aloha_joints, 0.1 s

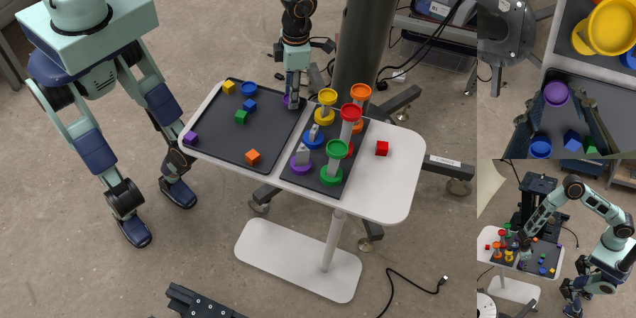R joints -25 55 19 97 -29 33 11, 430 320 742, 0 0 -100, 77 -64 0, 46. Torso joints 342. Base. Camera 933 -329 1519, -46 40 -79, 71 70 -6
[-0.429, 0.955, 0.330, 1.692, -0.506, 0.583, 0.187, 0.33, 0.342, 0.000, 0.000, 0.000]

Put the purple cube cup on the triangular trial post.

[-0.426, 0.951, 0.331, 1.694, -0.505, 0.585, 0.184, 0.26, 0.342, 0.000, 0.000, 0.000]
